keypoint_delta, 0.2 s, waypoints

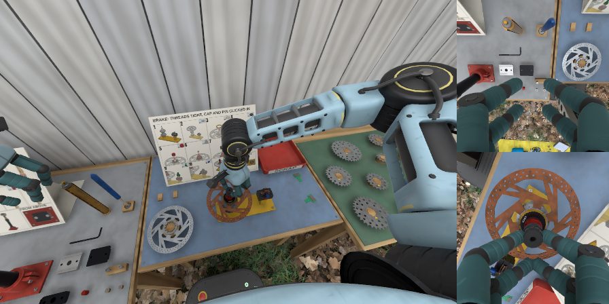R 17 472 259, 0 100 0, -68 0 73, 15, tips 18 -15 131, 19 16 131, -19 5 127, -19 -5 127. L -410 302 157, 0 100 0, 98 0 21, 24, tips 19 20 131, 19 -20 131, -19 -20 131, -19 20 131. Base. Camera 1401, 0 76 66, 100 0 0

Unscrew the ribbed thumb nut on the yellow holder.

R491499505495501521505501481t500516493i500475488m500486492r500513493 L500500500504500501495500499t500500500i500500500m500500500r500500500 B500500500
